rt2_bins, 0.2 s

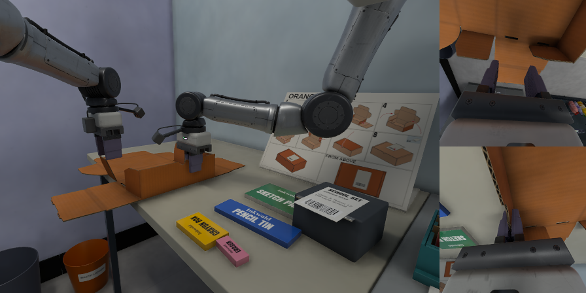R 408 -2 54, 0 0 -100, 100 0 0, 3. L 523 185 108, -2 -3 -100, -100 0 2, 50. Base. Camera -85 368 260, 70 -67 -23, -69 -72 1

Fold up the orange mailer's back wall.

0 128 128 128 128 128 128 255 147 143 127 122 128 128 216 128 128 128
